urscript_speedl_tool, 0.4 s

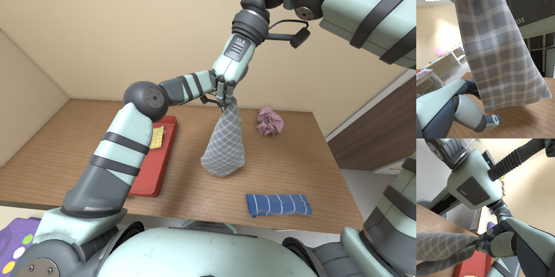R 38 211 259, -14 98 10, -54 1 -84, 0, tips 13 36 105, 22 40 105, 6 40 105, -8 36 47. L 72 448 328, -23 91 -34, -78 3 62, 34, tips 13 -16 104, 20 -63 106, 6 -63 106, -8 -34 56. Base. Head 5 55. Camera 638, 0 82 57, 100 0 0

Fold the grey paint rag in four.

speedl(in_tool([0.000, 0.000, 0.000, 0.00, 0.00, 0.00]), a=5) # right
rq_move(255) # right
set_thumb([0.000, 0.000, 0.000]) # right
set_index([0.000, 0.000, 0.000]) # right
set_middle([0.000, 0.000, 0.000]) # right
set_ring([0.000, 0.000, 0.000]) # right
speedl(in_tool([0.006, -0.001, -0.005, 0.00, 0.00, 0.00]), a=5) # left
rq_move(175) # left
set_thumb([0.000, -0.010, 0.000]) # left
set_index([-0.002, 0.015, -0.003]) # left
set_middle([0.000, 0.014, -0.002]) # left
set_ring([0.000, 0.000, 0.000]) # left
set_base([0.000, 0.000, 0.000])
set_head([0.00, 0.00])
